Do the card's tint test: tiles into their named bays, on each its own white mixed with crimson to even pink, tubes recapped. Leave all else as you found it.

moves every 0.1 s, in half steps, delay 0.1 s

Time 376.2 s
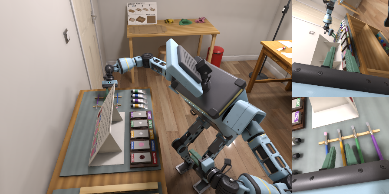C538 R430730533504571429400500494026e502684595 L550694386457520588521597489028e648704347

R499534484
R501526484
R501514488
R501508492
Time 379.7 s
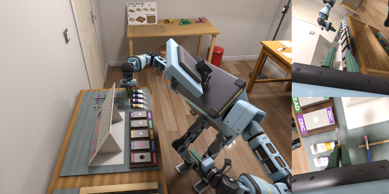C538 R468719518502595468400500493008e508683600 L551694386457520588521597489028e648704347

R539498431538500503500e402476405
R532496419530500502500e407472395
R522494402516500501500e419474388
R515492386e433478385
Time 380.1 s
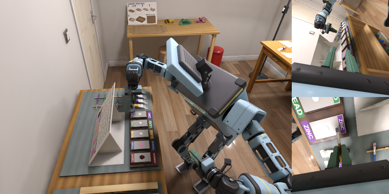C538 R477718503500600498400500493008e488678580 L550694386457520588521597488028e648703348

R511488381e445478384
R511486381e457478383
R511488381
R511490381
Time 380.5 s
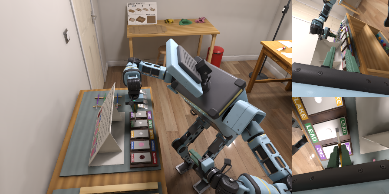C538 R480716478500600500400500494008e475673554 L550694386457520588522597488028e648704347

R510490379
R511490381
R511488381498500498500e507484383
R511488383e515480386
